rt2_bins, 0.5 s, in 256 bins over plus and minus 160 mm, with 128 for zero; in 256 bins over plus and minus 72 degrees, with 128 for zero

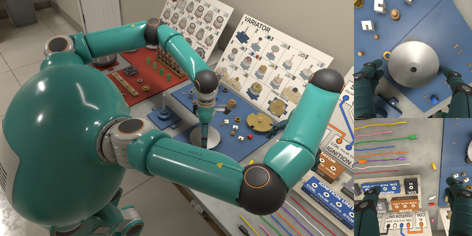R 463 -455 1029, 0 0 -100, 0 100 0, 126, tips 0 -75 146, 12 74 147, -12 74 147. L 388 -185 894, 7 -5 -100, -69 -73 -1, 122, tips 0 70 145, 12 -69 147, -12 -68 147. Base. Camera -118 -645 1644, 44 55 -71, 80 -60 4

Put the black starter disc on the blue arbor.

0 128 128 128 128 128 128 0 128 128 128 128 128 128 128 128 128 128 128 116 128 128 128 8 128 128 128 128 128 128 128 128 128 128 128 128
